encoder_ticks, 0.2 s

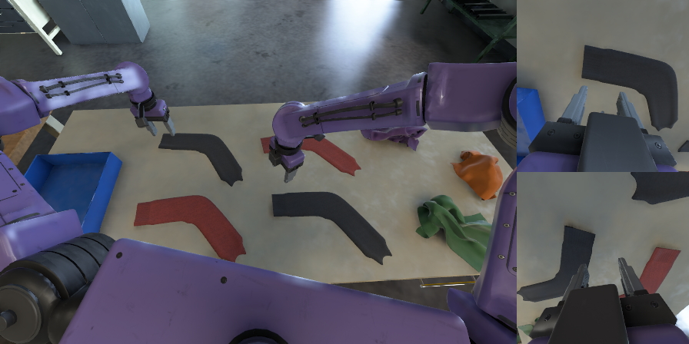R joints 126 4 48 102 -37 -62 -45, 431 2 938, 0 -1 -100, 75 67 -1, 56. L joints 125 61 34 86 -49 -79 47, 519 448 918, 0 0 -100, 20 -98 0, 56. Torso joints 767. Base. Head 12 60. Camera 115 14 1465, 49 10 -87, 20 -98 0
3486,2099,2594,3207,1633,1348,1536,56,3465,2747,2431,3032,1496,1146,2583,56,767,0,0,2048,2180,2734

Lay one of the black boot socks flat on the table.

3424,1998,2627,3084,1657,1321,1556,56,3418,2724,2444,2983,1506,1173,2541,56,767,0,0,2048,2179,2733
